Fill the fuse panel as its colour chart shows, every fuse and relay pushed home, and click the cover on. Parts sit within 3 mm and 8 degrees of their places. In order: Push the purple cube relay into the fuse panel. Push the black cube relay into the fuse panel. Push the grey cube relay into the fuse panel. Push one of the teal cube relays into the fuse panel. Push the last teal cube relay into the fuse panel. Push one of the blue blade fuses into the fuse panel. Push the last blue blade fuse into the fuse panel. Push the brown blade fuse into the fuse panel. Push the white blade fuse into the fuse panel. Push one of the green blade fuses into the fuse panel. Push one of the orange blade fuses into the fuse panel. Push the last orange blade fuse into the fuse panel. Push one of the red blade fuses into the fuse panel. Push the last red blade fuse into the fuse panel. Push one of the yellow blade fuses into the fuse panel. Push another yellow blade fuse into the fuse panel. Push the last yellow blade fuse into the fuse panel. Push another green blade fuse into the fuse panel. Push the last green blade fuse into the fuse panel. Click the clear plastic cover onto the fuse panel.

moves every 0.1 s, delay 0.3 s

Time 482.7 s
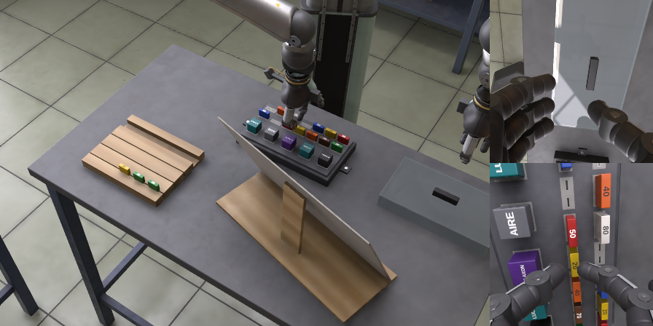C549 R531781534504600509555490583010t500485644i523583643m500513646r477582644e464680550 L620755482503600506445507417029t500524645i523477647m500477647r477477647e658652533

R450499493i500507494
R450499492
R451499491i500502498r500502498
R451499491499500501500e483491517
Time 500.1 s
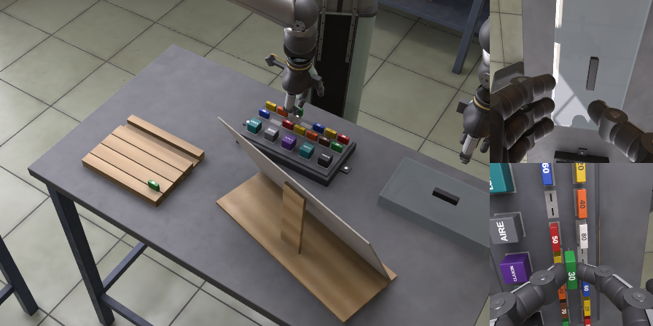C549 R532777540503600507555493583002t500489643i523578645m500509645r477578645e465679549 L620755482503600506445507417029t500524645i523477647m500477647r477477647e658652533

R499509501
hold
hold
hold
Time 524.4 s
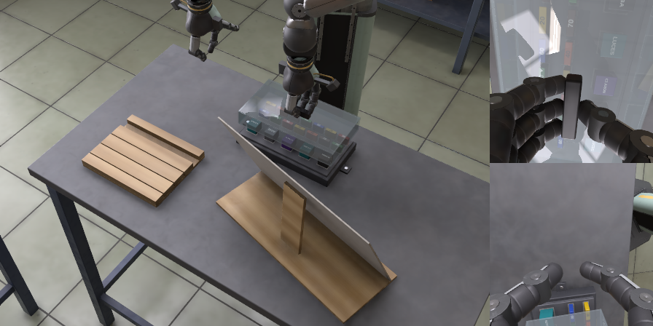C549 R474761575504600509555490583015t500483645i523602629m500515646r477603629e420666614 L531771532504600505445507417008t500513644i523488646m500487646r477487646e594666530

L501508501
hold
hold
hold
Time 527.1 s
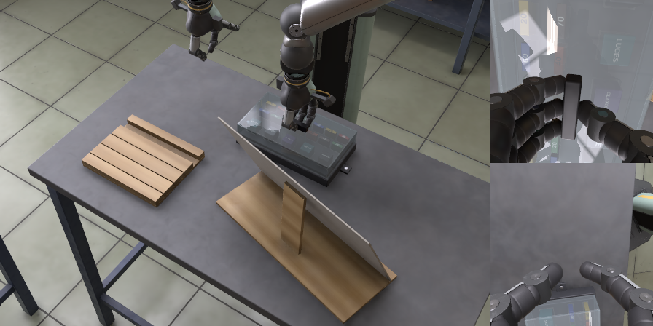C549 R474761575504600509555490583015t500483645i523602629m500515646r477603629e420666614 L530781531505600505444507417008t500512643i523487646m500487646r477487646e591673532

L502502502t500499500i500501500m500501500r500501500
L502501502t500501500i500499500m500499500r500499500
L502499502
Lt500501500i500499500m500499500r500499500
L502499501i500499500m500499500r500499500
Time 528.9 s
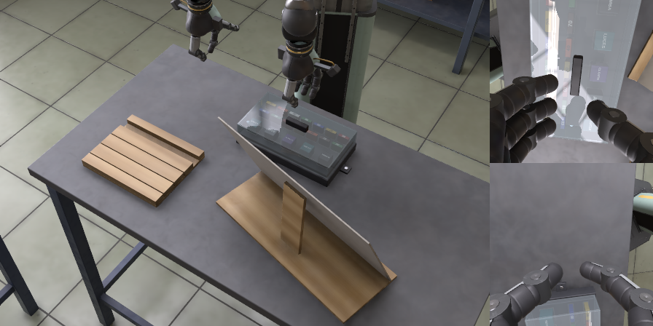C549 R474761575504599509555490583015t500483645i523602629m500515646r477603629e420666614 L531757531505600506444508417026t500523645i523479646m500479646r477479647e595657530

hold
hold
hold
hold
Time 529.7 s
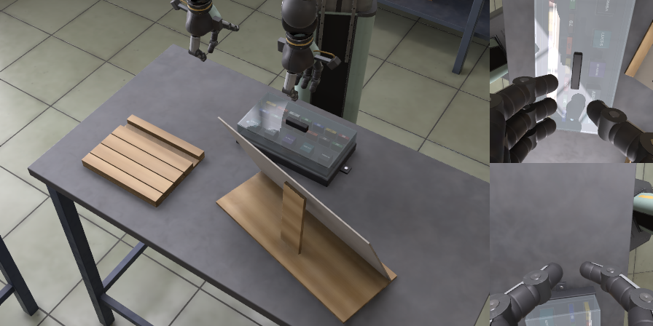C549 R474761575504600509555490583015t500483645i523602629m500515646r477603629e420666614 L530753531506600506444508417026t500523645i523479646m500479646r477479647e595651531

hold
hold
hold
hold
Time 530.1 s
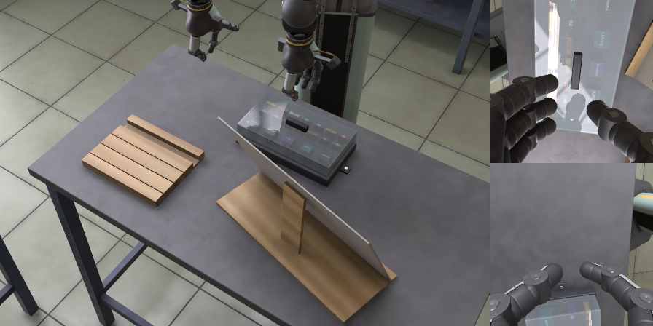C549 R474761575504600509555490583015t500483645i523602629m500515646r477603629e420666614 L530753531506600506444508417026t500523645i523479646m500479646r477479647e595651531

done
